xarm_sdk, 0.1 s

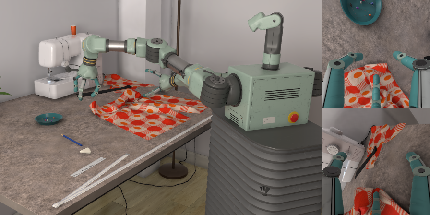R 765 233 50, 78 53 -32, -27 -18 -95, 142, tips 0 -82 147, 71 41 146, -71 41 147. L 530 632 104, 16 17 -97, 80 55 23, 75, tips 0 52 147, 37 -21 147, -36 -21 147. Camera -1221 874 655, 89 -31 -33, -33 -95 2
right.set_servo_cartesian([765.0, 233.0, 49.6, -108.9, 0.0, -55.8])
right.set_gripper_position(850)
right.move_thumb(0.0, -81.9, 146.6)
right.move_index(71.2, 41.1, 146.2)
right.move_middle(-70.6, 41.0, 146.5)
left.set_servo_cartesian([530.4, 631.6, 103.5, 166.6, -3.0, 124.9])
left.set_gripper_position(449)
left.move_thumb(0.0, 52.4, 146.6)
left.move_index(37.1, -21.5, 146.7)
left.move_middle(-35.9, -20.7, 146.5)

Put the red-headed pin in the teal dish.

right.set_servo_cartesian([765.5, 232.0, 43.6, -109.3, -0.1, -56.1])
right.move_thumb(0.0, -81.8, 146.7)
right.move_index(72.7, 47.0, 144.4)
right.move_middle(-71.9, 48.9, 143.8)
left.set_servo_cartesian([537.2, 594.1, 101.5, 170.6, -2.3, 121.8])
left.set_gripper_position(332)
left.move_thumb(0.0, 41.8, 146.6)
left.move_index(26.6, -15.5, 146.7)
left.move_middle(-26.0, -14.8, 146.5)
